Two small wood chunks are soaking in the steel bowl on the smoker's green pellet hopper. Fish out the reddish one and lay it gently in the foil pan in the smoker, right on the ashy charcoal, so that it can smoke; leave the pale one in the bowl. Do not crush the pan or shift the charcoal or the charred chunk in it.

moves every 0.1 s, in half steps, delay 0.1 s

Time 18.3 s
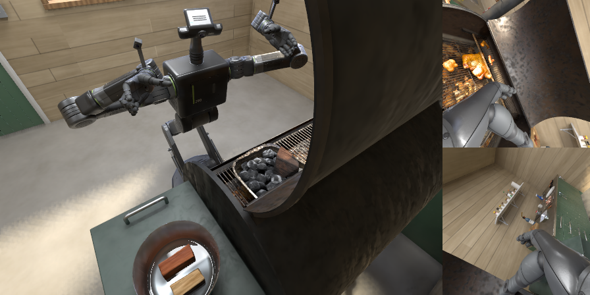C545 R452578376570483431430502429096t515488623i521606624m504606625r487607622l472604602e370618408 L553572460471488405411468531096t515512623i521394624m504394625r487393622l472396602e598620537

hold
R502504498e502508496 L502504498e502504496
R504518496e510528486 L504518496e504520486
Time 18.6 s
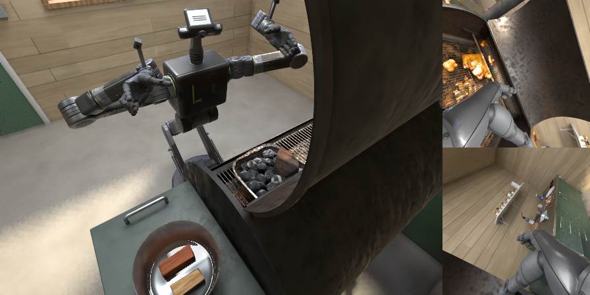C545 R452578376570483431430502429096t515488623i521606624m504606625r487607622l472604602e370619408 L553573460471488405411468531096t515512623i521394624m504394625r487393622l472396602e598620537

R506534494502500502500e524556472 L504536494e508536478
R510556486504500502500e534582460 L504550494502500502500e510548474
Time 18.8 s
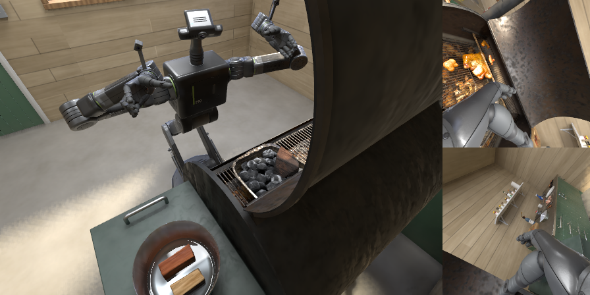C545 R452581376570483431430502429096t515488623i521606624m504606625r487607622l472604602e371624406 L554576460471488405411468531096t515512623i521394624m504394625r487393622l472396602e599624535

R518580474506500504500e528588466 L504558494e512554476
R522590466506500504500e516576476 L504558496e512554478
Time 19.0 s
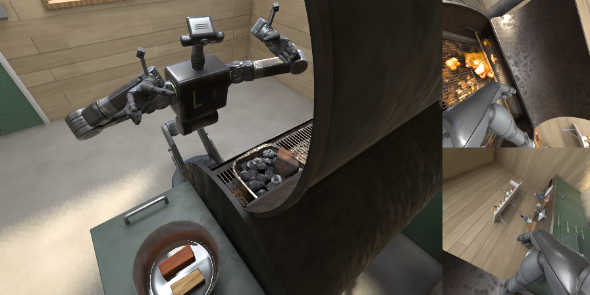C545 R455592372570487430430502429096t515488623i521606624m504606625r487607622l472604602e375633402 L554584459471489405411467531096t515512623i521394624m504394625r487393622l472396602e600629533

R522586468506500504500e512566482 L502554498e512550478
R520580472508500504500e514562482 L500546502e512544476
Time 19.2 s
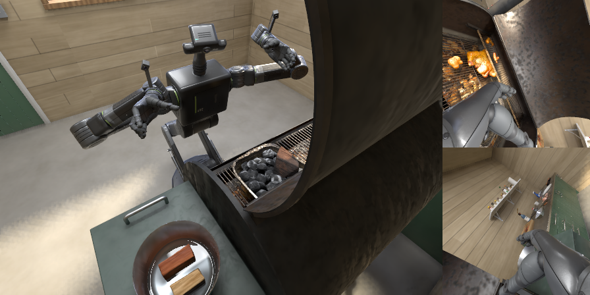C545 R456599369570488430430503429096t515488623i521606624m504606625r487607622l472604602e376640400 L555588459471488405411467531096t515512623i521394624m504394625r487393622l472396602e601635530

R520580474508500506500e514562480 L498544502e512542472
R520576474506500506500e514558482 L498540502e510536474
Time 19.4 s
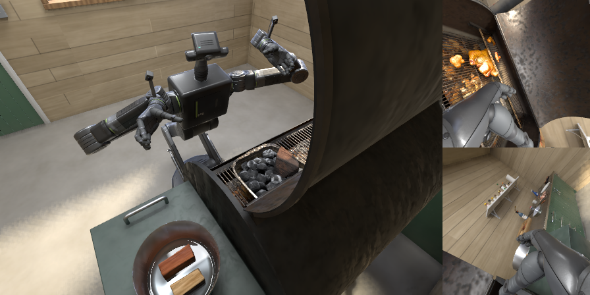C545 R459610366571493430430504429096t515488623i521606624m504606625r487607622l472604602e377646398 L554594459471488405411467531096t515512623i521394624m504394625r487393622l472396602e603639528

R518570474506500504500e512554482 L498536502e508532476
R516570476506500504500e514556480 L498534504e508530474
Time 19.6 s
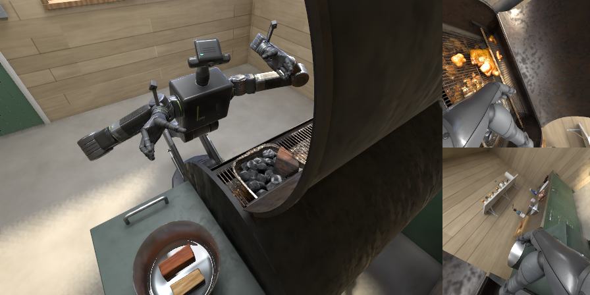C545 R460615364571494430430504429096t515488623i521606624m504606625r487607622l472604602e378652396 L554597459471488405411467531096t515512623i521394624m504394625r487393622l472396602e603642525

R514558480506500504500e520556476 L496526508e508524468
R508534490e512538484 L494510508498500498500
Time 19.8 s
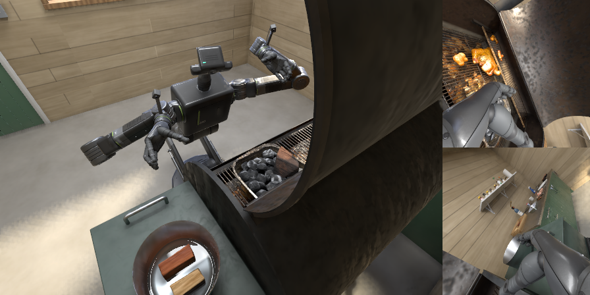C545 R462622361571497429430505429096t515488623i521606624m504606625r487607622l472604602e380658394 L554601459471489405411466531096t515512623i521394624m504394625r487393622l472396602e604645522

Re504510496 L494496508
R496496504
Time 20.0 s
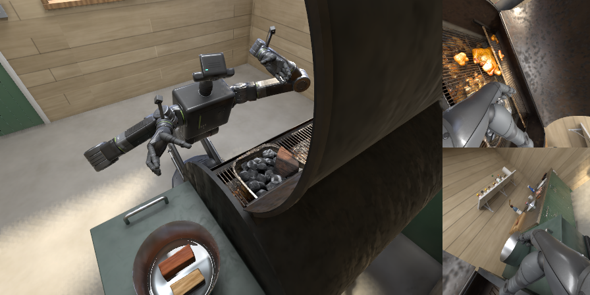C545 R462623360571497430430505429096t515488623i521606624m504606625r487607622l472604602e381659393 L554600460471488405411468531096t515512623i521394624m504394625r487393622l472396602e604645521

hold
hold
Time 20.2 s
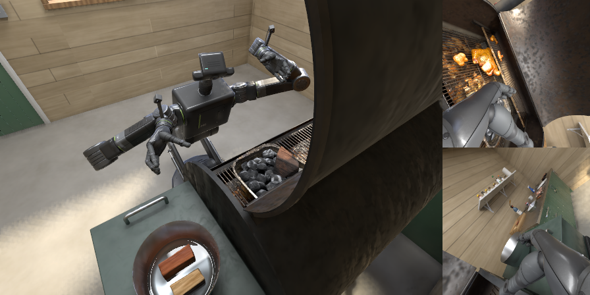C545 R462623361571497430430505429096t515488623i521606624m504606625r487607622l472604602e380659393 L553600461471488405411468531096t515512623i521394624m504394625r487393622l472396602e604645521

L502502498
hold
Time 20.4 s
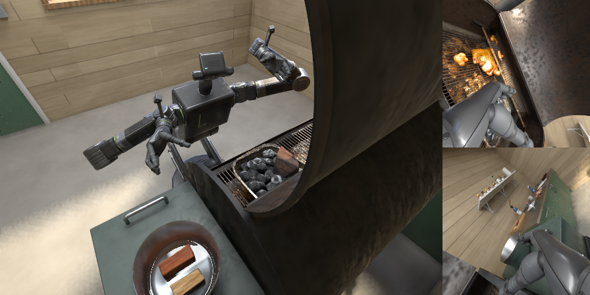C545 R462623361571498429430505429096t515488623i521606624m504606625r487607622l472604602e380659393 L554600460471488405411468531096t515512623i521394624m504394625r487393622l472396602e604645521

Rr500497501
Ri501500500m501500500r500476499l501488505
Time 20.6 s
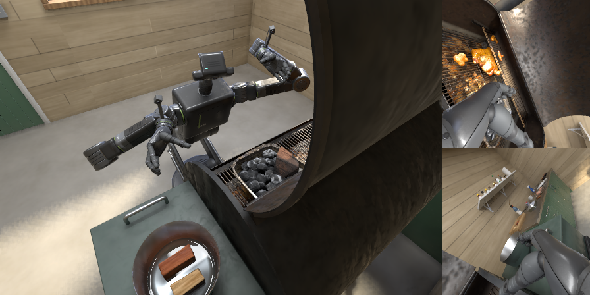C545 R462623360571498429430505429096t515488623i521606624m504606625r487606622l472604602e380659393 L554600460471488405411468531096t515512623i521394624m504394625r487393622l472396602e604645521

Ri502500500m502500500r501442481l504457504
Ri502500500r502441455l507438480
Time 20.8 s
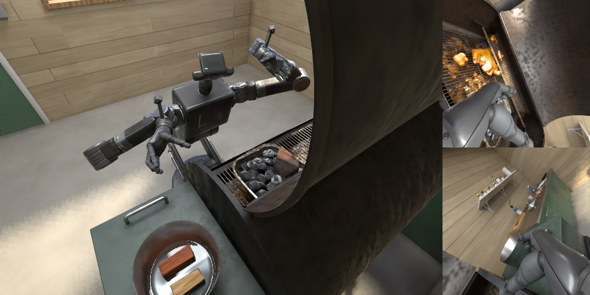C545 R462623361571498429430505429096t515488623i523605624m505606625r488561612l474573609e380659393 L554600460471488405411468531096t515512623i521394624m504394625r487393622l472396602e604645521

Rr502464451l505452456
Rr501490469l502480458
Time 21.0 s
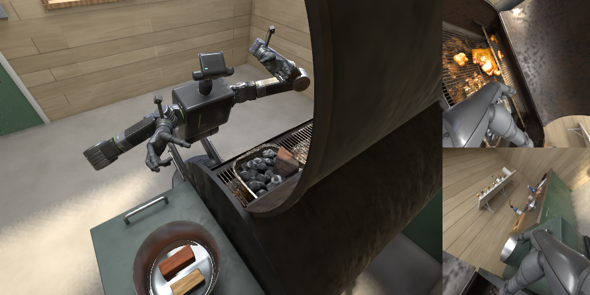C545 R462623361571498429430505429096t515488623i523605624m506606625r489540581l478540584e380659393 L554600460471488405411468531096t515512623i521394624m504394625r487393622l472396602e604645521

Rl500499477
Rr501500498l500500493
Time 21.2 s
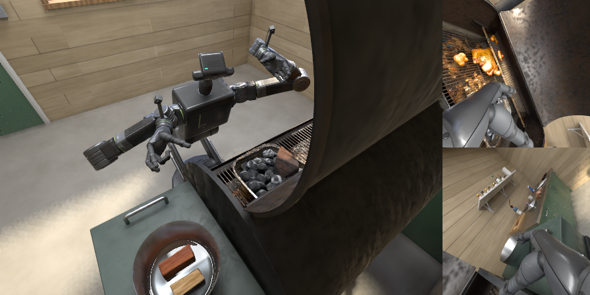C545 R462623361571498429430505429096t515488623i523606624m506606625r489539571l478539563e380659393 L554600460471488405411468531096t515512623i521394624m504394625r487393622l472396602e604645521

R498496500502502502500r501501495l501500497
R498490492508506506500
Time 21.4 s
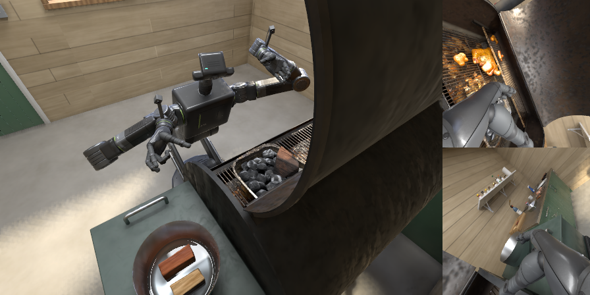C545 R462623360571498429429505429096t515488623i523606624m506606625r490540569l478538561e381659393 L554600460471488405411468531096t515512623i521394624m504394625r487393622l472396602e604645521

R496482482514510508500
R496476472520514512500
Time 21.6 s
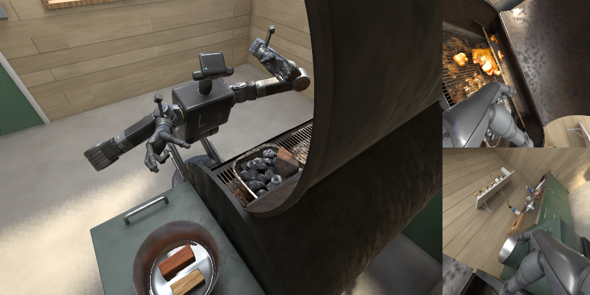C545 R461622358568503427427506432096t515488623i523606624m506606625r490540566l479539560e384658391 L554600460471488405411468531096t515512623i521394624m504394625r487393622l472396602e604645521

R494474466526518518500e548460474
R496472460528518520500e540440484
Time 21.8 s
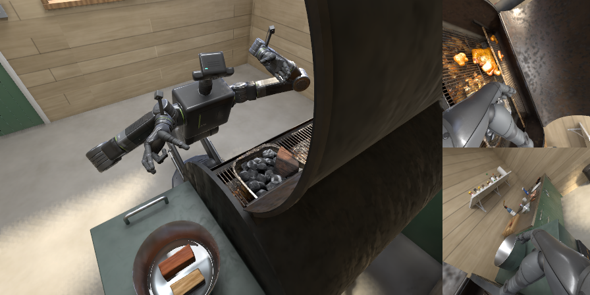C545 R461620355563514424423508437096t515488623i523606624m506606625r490540566l479539560e389654388 L554600460471488405411468531096t515512623i521394624m504394625r487393622l472396602e604645521

R496470456530518522500e524422502 Le502500498
R496472452530518522500e516416512
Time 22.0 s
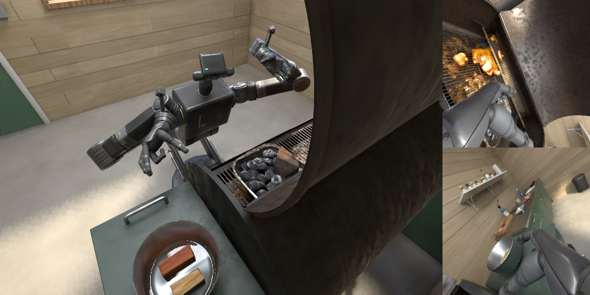C545 R460617349555530422417508444096t515488623i523606624m506606625r490540566l479539560e391647388 L554600460471488405411468531096t515512623i521394624m504394625r487393622l472396602e604645521

R496476450530516522500e518418516
R498482444530514524500e528434510
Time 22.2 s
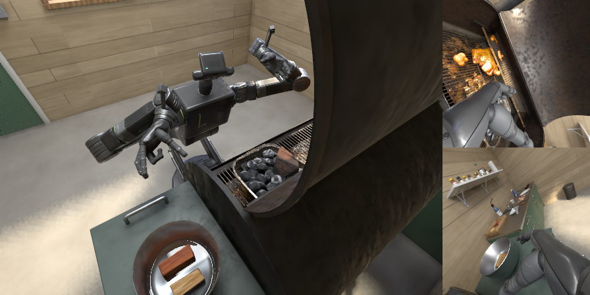C545 R460616345550539423415508449096t515488623i523606624m506606625r490540566l479539560e393638389 L553600460471488405411468531096t515512623i521394624m504394625r487393622l472396602e604645521

R500482440530510524500e536446504 L500498500
R502488436530506526500
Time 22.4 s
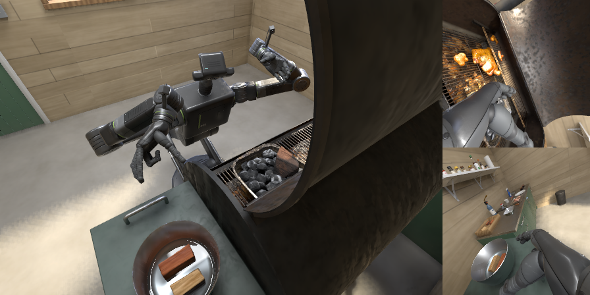C545 R459615337542555427412505453096t515488623i523606624m506606625r490540566l479539560e397633390 L554600460471488405411468531096t515512623i521394624m504394625r487393622l472396602e604645521

R505494430528504526500
R509502424528498526500
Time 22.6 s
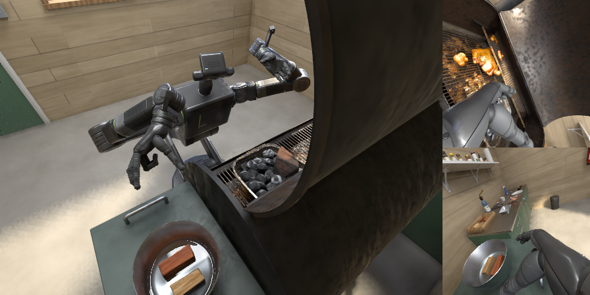C545 R459615332537563432411503454096t515488623i523606624m506606625r490540566l479539560e402629389 L554600460471488405411468531096t515512623i521394624m504394625r487393622l472396602e604645521

R513510418528494526500
R515518414526486524500
